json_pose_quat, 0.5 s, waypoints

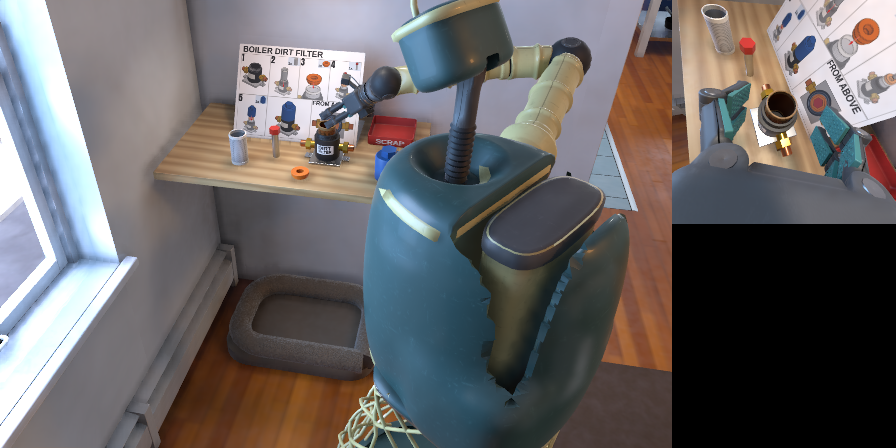R 712 -353 167, 75 6 -66, 8 -100 0, 88. Base. Camera -448 789 987, 57 -56 -60, -70 -71 0
{"arm": {"position": [0.712, -0.353, 0.167], "rotation": [0.015, -0.909, -0.036, -0.414], "gripper": 0.088}, "base": [0.000, 0.000, 0.000]}

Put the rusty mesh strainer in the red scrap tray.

{"arm": {"position": [0.754, -0.348, 0.131], "rotation": [0.017, -0.908, -0.040, -0.417], "gripper": 0.073}}
